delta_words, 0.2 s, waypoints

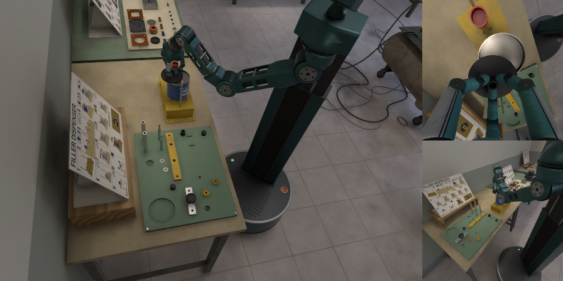R -50 967 1090, 1 100 0, 69 0 -72, 14, tips 0 -15 152, 14 8 153, -13 8 152. Base. Camera 1974, 11 80 59, 99 -13 0

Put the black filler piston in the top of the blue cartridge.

R right 21 down 6 away 11 tipaway 0 close 14t500512494i482490490m515492492 B500500500
